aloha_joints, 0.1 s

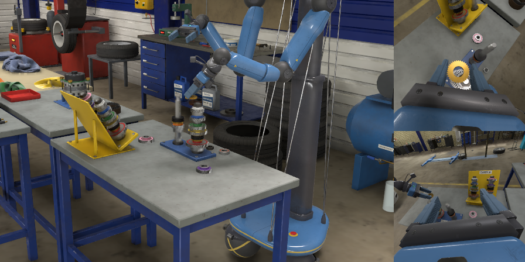R joints 49 3 141 61 -92 148, 460 -356 494, 91 28 -31, 30 -95 0, 94. L joints -16 27 85 26 -83 139, 639 -42 297, 32 -54 -78, -87 -50 0, 52. Torso joints 805. Base. Camera 2038 1685 815, -61 -73 -30, -77 64 1
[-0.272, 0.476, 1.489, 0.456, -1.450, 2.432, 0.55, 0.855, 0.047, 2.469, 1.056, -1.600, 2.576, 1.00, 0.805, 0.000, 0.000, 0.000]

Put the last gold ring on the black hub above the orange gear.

[-0.381, 0.493, 1.481, 0.388, -1.411, 2.547, 0.45, 0.856, 0.047, 2.469, 1.058, -1.600, 2.575, 1.00, 0.805, 0.000, 0.000, 0.000]
